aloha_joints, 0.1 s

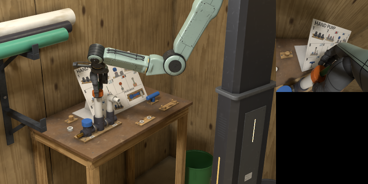R joints -57 20 85 -38 -104 85, 469 372 999, 0 0 -100, 79 -61 0, 52, tips 19 19 149, 31 90 150, 8 90 150, -14 51 68. Torso joints 835. Base. Camera -1163 1300 1801, 75 -53 -40, -58 -81 0
[-0.995, 0.347, 1.476, -0.667, -1.820, 1.477, 0.45, 0.019, 0.019, 0.149, 0.031, 0.090, 0.150, 0.008, 0.090, 0.150, -0.014, 0.051, 0.068, 0.835, 0.000, 0.000, 0.000]

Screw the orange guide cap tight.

[-0.975, 0.253, 1.613, -0.623, -1.655, 1.185, 0.50, 0.019, 0.017, 0.149, 0.031, 0.093, 0.150, 0.008, 0.094, 0.150, -0.014, 0.050, 0.069, 0.835, 0.000, 0.000, 0.000]
